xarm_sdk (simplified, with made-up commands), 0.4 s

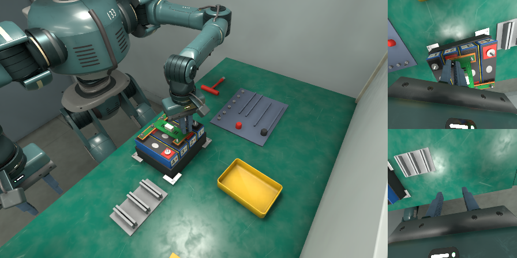R 400 -372 992, 0 0 -100, 8 -100 0, 46. L 455 11 926, 0 0 -100, -41 -91 0, 9. Base. Camera 791 -312 1425, -47 49 -73, 76 65 -4
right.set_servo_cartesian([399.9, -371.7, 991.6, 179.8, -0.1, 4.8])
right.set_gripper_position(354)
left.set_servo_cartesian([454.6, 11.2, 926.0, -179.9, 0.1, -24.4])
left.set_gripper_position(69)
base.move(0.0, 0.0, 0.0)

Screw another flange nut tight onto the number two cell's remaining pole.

right.set_servo_cartesian([400.1, -371.7, 991.5, 179.8, 0.0, 4.8])
left.set_servo_cartesian([455.3, 11.7, 925.0, -179.8, 0.0, -59.4])
left.set_gripper_position(0)
